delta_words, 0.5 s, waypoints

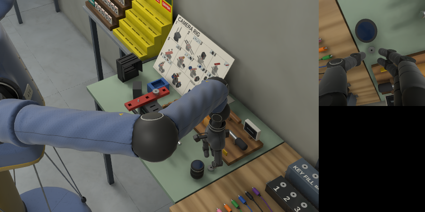R 195 1271 1003, 0 100 1, -19 -1 98, 33, tips 0 -28 176, 15 27 178, -15 27 178. Base. Camera 1342, -1 70 71, 100 1 0

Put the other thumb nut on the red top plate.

R down 50 near 3 tipnear 1 ccw 1 open 1t500500500i500500500m500501500 B500500500
